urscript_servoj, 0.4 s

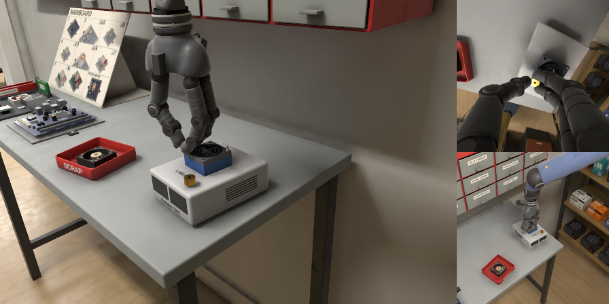R joints -27 133 8 115 -50 22 -124, 637 -526 875, 1 0 -100, -15 -99 -1, 3, tips 0 -14 177, 15 9 177, -15 14 179. Torso joints 537. Base. Camera 96 -845 1140, 83 36 -43, 38 -92 -5
servoj([-0.4778, 2.3136, 0.1394, 2.0157, -0.8725, 0.3851, -2.1652])
rq_move(250)
set_thumb([0.000, -0.014, 0.177])
set_index([0.015, 0.009, 0.177])
set_middle([-0.015, 0.014, 0.179])
set_torso([0.537])
set_base([0.000, 0.000, 0.0000])

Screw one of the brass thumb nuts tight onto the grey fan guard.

servoj([-0.5000, 2.2512, 0.2172, 2.0080, -0.9645, 0.3591, -1.3772])
rq_move(255)
set_thumb([0.000, -0.011, 0.175])
set_index([0.015, 0.015, 0.180])
set_middle([-0.015, 0.006, 0.177])
